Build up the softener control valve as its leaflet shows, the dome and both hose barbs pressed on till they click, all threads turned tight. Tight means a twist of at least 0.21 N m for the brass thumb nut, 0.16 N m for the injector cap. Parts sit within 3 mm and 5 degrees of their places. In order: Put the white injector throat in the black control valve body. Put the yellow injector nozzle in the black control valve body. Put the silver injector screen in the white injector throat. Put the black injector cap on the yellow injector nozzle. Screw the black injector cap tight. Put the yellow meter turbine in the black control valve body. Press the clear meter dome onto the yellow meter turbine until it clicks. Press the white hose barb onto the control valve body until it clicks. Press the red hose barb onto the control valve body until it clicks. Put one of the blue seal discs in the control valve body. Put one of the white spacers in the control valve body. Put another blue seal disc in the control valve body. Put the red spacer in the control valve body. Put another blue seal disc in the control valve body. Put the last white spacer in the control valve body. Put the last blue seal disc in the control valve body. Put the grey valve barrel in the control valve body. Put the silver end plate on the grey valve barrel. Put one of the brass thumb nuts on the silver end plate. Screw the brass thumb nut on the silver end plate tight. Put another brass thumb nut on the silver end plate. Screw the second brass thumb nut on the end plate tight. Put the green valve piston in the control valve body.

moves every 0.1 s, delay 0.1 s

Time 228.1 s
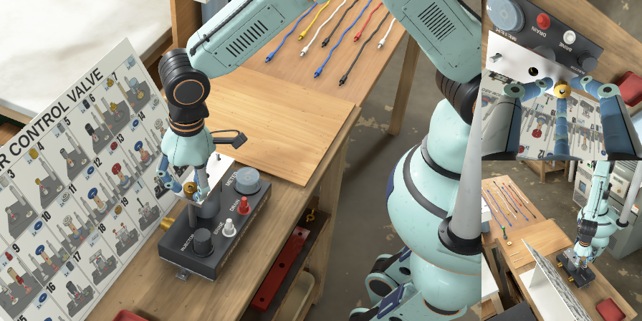C545 R478726460500600500460500408033t500476647i521512647m479512647e549616477

R499500500500446500500
R500500500500445501500
R501500500500445501500
R501499500500446500500
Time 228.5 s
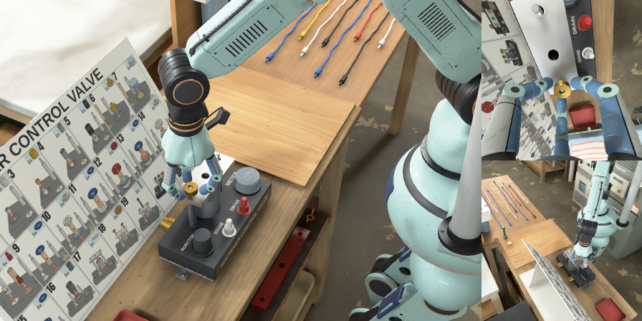C545 R478726460500600500540500408033t500476647i521512647m479512647e549616477

R500499500500445500500
R499500500500445500500
R500500500500445501500
R500500500500449501500
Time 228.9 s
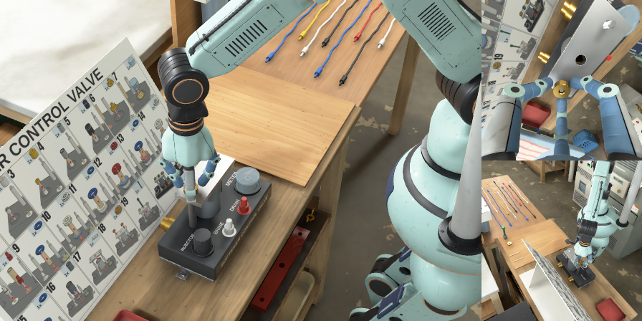C545 R478726460500600500594500467033t500476647i521512647m479512647e549616477

R500500500500469500500
R500500500500489500500
hold
R500500500
